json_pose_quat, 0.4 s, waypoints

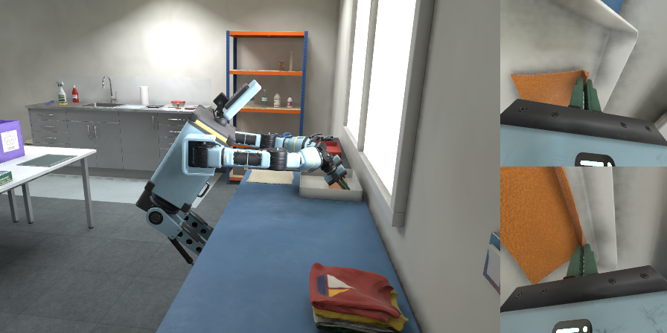R 801 -113 38, 65 -13 -75, 73 -14 67, 4. L 837 109 36, 65 -12 -75, 73 -14 66, 4. Base. Camera 239 -1915 662, 3 96 -27, 100 -3 2
{"right": {"position": [0.801, -0.113, 0.038], "rotation": [0.275, 0.721, 0.594, 0.226], "gripper": 0.004}, "left": {"position": [0.837, 0.109, 0.036], "rotation": [0.272, 0.718, 0.598, 0.230], "gripper": 0.004}, "base": [0.000, 0.000, 0.000]}

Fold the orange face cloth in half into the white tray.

{"right": {"position": [0.808, -0.116, 0.037], "rotation": [0.285, 0.717, 0.591, 0.234], "gripper": 0.000}, "left": {"position": [0.844, 0.109, 0.035], "rotation": [0.280, 0.714, 0.595, 0.241], "gripper": 0.000}}
